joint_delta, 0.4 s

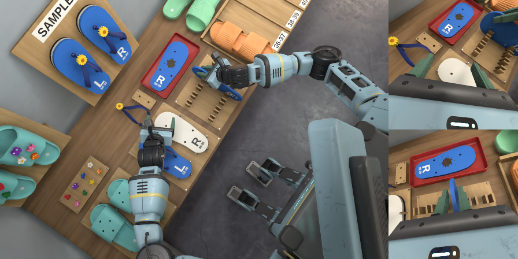R joints 64 35 -63 96 -158 63 55, 613 -178 87, 71 7 -70, 9 -100 -2, 22. L joints 99 35 -107 83 -82 22 -16, 612 91 120, 41 -61 -68, -84 -54 -2, 88. Torso joints 483. Base. Camera 391 165 1101, 10 -13 -99, -79 -61 0

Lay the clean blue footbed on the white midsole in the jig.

R501499500499501502500497 L500500500500500500499500
